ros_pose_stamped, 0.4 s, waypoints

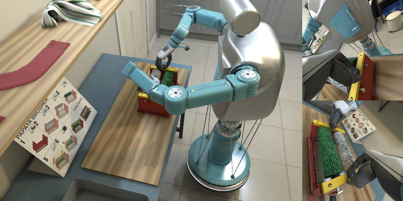R 425 -131 156, 0 2 -100, 89 45 1, 24, tips 9 25 124, 20 59 124, 7 70 127. L 469 106 156, 0 -1 -100, 82 57 0, 21, tips 20 -28 124, 15 -66 125, 3 -61 124. Base. Camera 366 1063 1086, 8 -70 -71, -100 -9 -2
right_pose: {position: {x: 0.4254, y: -0.1315, z: 0.1557}, orientation: {x: -0.522, y: -0.853, z: -0.007, w: 0.006}}
right_gripper: {position: 0.0240}
right_thumb: {thumb_x: 0.0086, thumb_y: 0.0254, thumb_z: 0.1239}
right_index: {index_x: 0.0196, index_y: 0.0594, index_z: 0.1242}
right_middle: {middle_x: 0.0072, middle_y: 0.0696, middle_z: 0.1272}
left_pose: {position: {x: 0.4695, y: 0.1059, z: 0.1558}, orientation: {x: 0.463, y: 0.886, z: -0.004, w: 0.003}}
left_gripper: {position: 0.0207}
left_thumb: {thumb_x: 0.0201, thumb_y: -0.0278, thumb_z: 0.1237}
left_index: {index_x: 0.0150, index_y: -0.0657, index_z: 0.1248}
left_middle: {middle_x: 0.0031, middle_y: -0.0615, middle_z: 0.1244}
base: {forward: 0.0000, left: 0.0000, turn_left: 0.000}

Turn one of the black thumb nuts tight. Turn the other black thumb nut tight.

right_pose: {position: {x: 0.4302, y: -0.1400, z: 0.1550}, orientation: {x: -0.537, y: -0.844, z: 0.001, w: 0.003}}
right_gripper: {position: 0.0089}
right_thumb: {thumb_x: 0.0190, thumb_y: 0.0633, thumb_z: 0.1082}
right_index: {index_x: 0.0197, index_y: 0.0403, index_z: 0.1155}
right_middle: {middle_x: 0.0050, middle_y: 0.0492, middle_z: 0.1192}
left_pose: {position: {x: 0.4685, y: 0.1075, z: 0.1560}, orientation: {x: 0.467, y: 0.884, z: 0.000, w: -0.001}}
left_gripper: {position: 0.0058}
left_thumb: {thumb_x: 0.0104, thumb_y: -0.0617, thumb_z: 0.1088}
left_index: {index_x: 0.0202, index_y: -0.0389, index_z: 0.1142}
left_middle: {middle_x: 0.0046, middle_y: -0.0516, middle_z: 0.1201}
base: {forward: 0.0000, left: -0.0001, turn_left: 0.000}
